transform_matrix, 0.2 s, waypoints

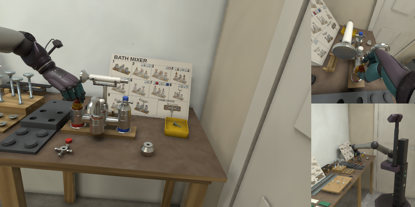R 585 162 132, 37 -5 -93, -6 -100 3, 16, tips 15 25 124, 16 68 126, 6 45 72, -10 40 65, -22 39 59. Base. Camera 35 -284 407, 90 23 -36, 29 -95 12
matrix: 0.929 -0.059 0.366 0.585 -0.043 -0.998 -0.052 0.162 0.368 0.033 -0.929 0.132; gripper: 0.016; thumb: 0.015 0.025 0.124; index: 0.016 0.068 0.126; middle: 0.006 0.045 0.072; ring: -0.010 0.040 0.065; little: -0.022 0.039 0.059
base: 0.000 0.000 0.000

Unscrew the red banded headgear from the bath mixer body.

matrix: 0.765 -0.585 0.269 0.584 -0.536 -0.810 -0.237 0.164 0.356 0.037 -0.934 0.128; thumb: 0.016 0.026 0.124; index: 0.015 0.068 0.125; middle: 0.006 0.044 0.073; ring: -0.010 0.041 0.065
